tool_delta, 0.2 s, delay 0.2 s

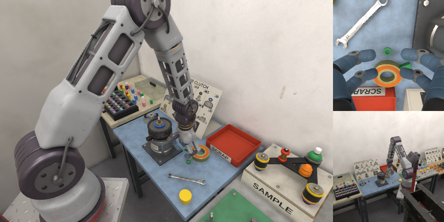R 50 625 577, 0 100 0, -61 0 80, 37, tips 18 -27 130, 18 27 131, -18 27 131, -18 -27 131. Base. Camera 709, -3 56 83, 100 6 0

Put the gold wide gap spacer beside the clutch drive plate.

R504516403500500500499i500500500m500500500r500500500
